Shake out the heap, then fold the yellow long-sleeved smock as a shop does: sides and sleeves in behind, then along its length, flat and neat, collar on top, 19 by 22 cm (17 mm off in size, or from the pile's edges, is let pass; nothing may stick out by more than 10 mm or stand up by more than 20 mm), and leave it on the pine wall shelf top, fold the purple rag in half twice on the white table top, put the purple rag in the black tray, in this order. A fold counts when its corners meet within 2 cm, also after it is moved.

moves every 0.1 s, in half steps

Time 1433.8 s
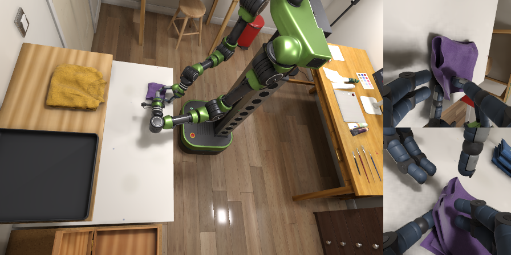C562 R534801436415550482454449573016t500483644i512517646m488516646e634769520 L526793425498568573502427568040t500529646i512472647m488472646e608762402

R501498498513492503500t500499501i500500501m500500501
R501498498515492502500t500505499i500495499m500495499
R502498499515490502500t500497502i500502501m500502501
R502498499515490502500t500506498i500495498m500495498 L503498503
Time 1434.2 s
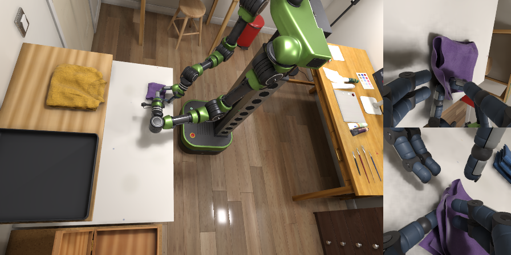C562 R533801436416551482451442565009t500487643i512514645m488513645e633769518 L526793425498568573502427568040t500529646i512472647m488472646e608762402

R502498499515490502500t500497502i500501501m500502501
R501498498515492502500t500502500i500498500m500498500
R501498498513492503500t500495502i500504502m500504502
R504498499511494501500t500497501i500502501m500502501
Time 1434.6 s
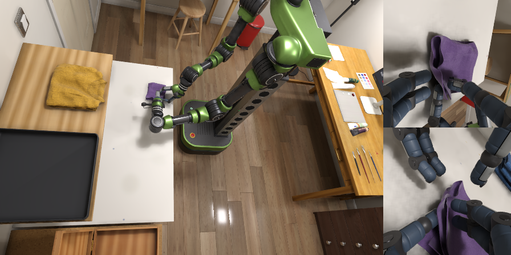C562 R533801435416551482449436558009t500487644i512513646m488513646e631768517 L526793426498568573502427568040t500529646i512472647m488472646e608762402

hold
hold
hold
Rt500503500i500497500m500496500
Rt500504500i500496500
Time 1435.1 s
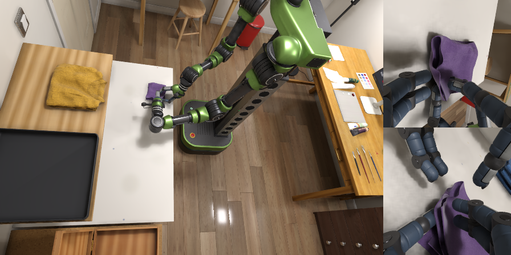C562 R534801435416552482448435555012t500484645i512514646m488514646e631768517 L526793426498568573502427568040t500529646i512472647m488472646e608762402

R502500499t500504500i500496500m500495500
Rt500504500i500496500m500495500
Rt500504500i500496500m500495500
Rt500504500i500496500m500495500
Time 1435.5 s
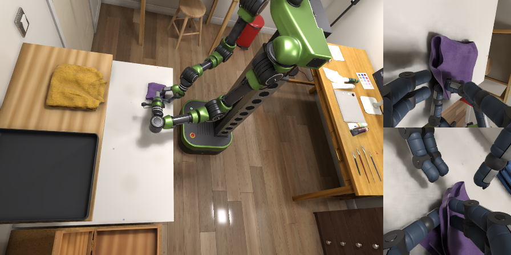C562 R534801435416552482448435555002t500490645i512510646m488508647e631768517 L526793426498568573502427568040t500529646i512472647m488472646e608762402

Rt500504500i500496500m500495500
Rt500505500i500495500m500495500
Rt500505500i500495500m500494500
Rt500506499i500494499
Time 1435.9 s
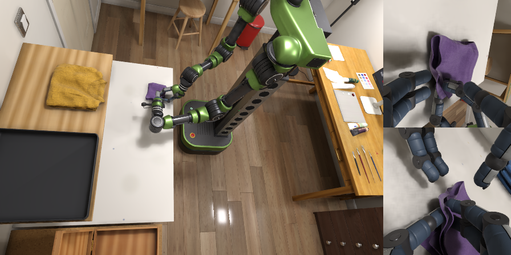C562 R534801435416552482448435555000t500491647i512507647m488506648e631768517 L526793426498568573502427568040t500529646i512472647m488472646e608762402

Rt500501499i500493499
Rt500514493i500489495m500488494
Rt500525486i500481490m500479489
Rt500533479i500476485m500473484
Rm500474484
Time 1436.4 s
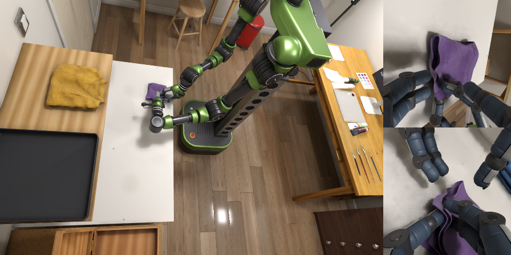C562 R534801435416552482448435555000t500492646i512504647m488504648e631768517 L526793426498568573502427568040t500529646i512472647m488472646e608762402

hold
hold
R502500499
hold
hold
hold
R502498501
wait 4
R502498501502498501500
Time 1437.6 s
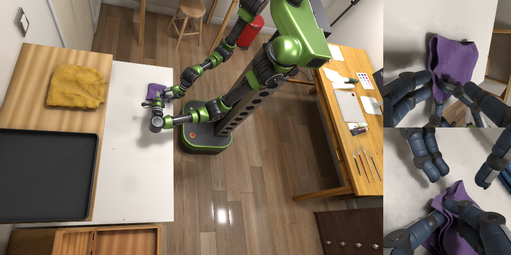C562 R534802435416552482448435555000t500493646i512504647m488503648e631768516 L526793426498568573502427568040t500529646i512472647m488472646e608762402

R503496503504498501500
R504492505509496502500
R504488507511494501500
R504486507515490502500
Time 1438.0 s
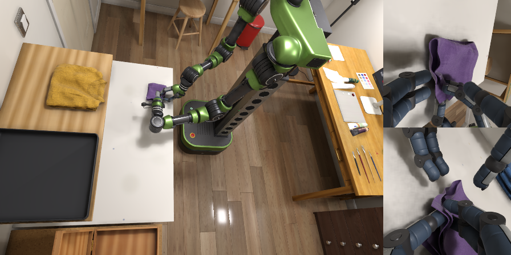C562 R534800435416552483447432550000t500493646i512504647m488503648e631768516 L526793426498568573502427568040t500529646i512472647m488472646e608762402

R505486509518488503500
R505490511519488503500
R508492512519488503500
R508496512519488503500
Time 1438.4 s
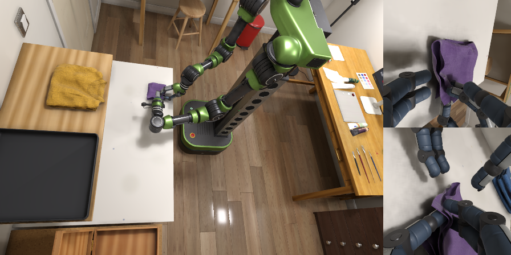C562 R535799437417553482445426539000t500493646i512504647m488503648e631768516 L526793426498568573502427568040t500529646i512472647m488472646e608762402

R508498512519488503500
R506498515519488503500
R506498515518490503500
R507498517518490503500
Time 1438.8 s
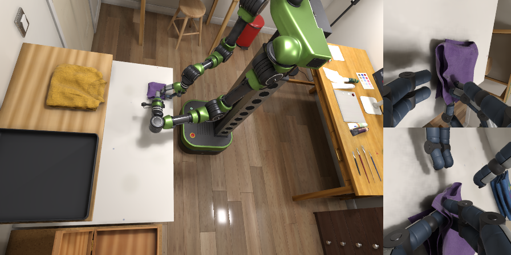C562 R536799439417553482444421527000t500493646i512504647m488503648e631768516 L526793426498568573502427568040t500529646i512472647m488472646e608762402

R507500517518490503500
R507500519518488503500
R507500519519488503500
R507498517518490503500
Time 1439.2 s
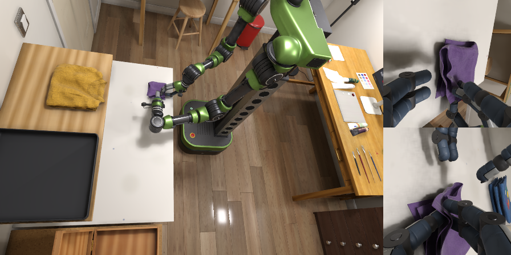C562 R537799442417553482444418515000t500493646i512504646m488503648e631768517 L526793426498568573502427568040t500529646i512472647m488472646e608762402

R507498517516492504500
R506500513511494503500i500477487
R505500509509494502500
hold
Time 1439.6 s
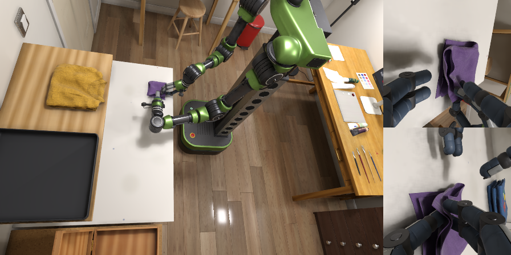C562 R537799443417553483445417507000t500493646i512503646m488503648e632769517 L526793426498568573502427568040t500529646i512472647m488472646e608762402

R501498504
hold
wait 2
R502500499 L498498501496500501500t500495500i500505500m500508500
R502502499502498501500 L496498501492498502500m500510500
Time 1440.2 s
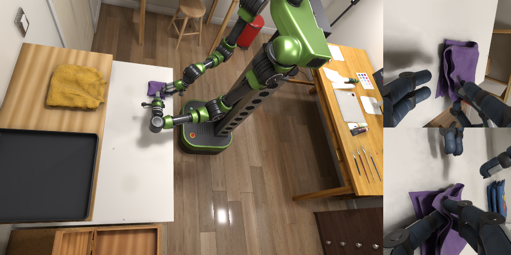C562 R537799444417553483445417506000t500493646i512503646m488503648e632769517 L526793426498568573503427568038t500528646i512473647m488474646e608762402

R501504498505496503500 L490496503488498501500t500495500i500505500m500505500
R501506496507494502500 L488496503484496502500t500495500i500505500m500504500
R501508496509494502500 L487496506482496503500t500495500i500505500
R499508496509494502500 L489496505480496503500t500496499i500503499m500503499
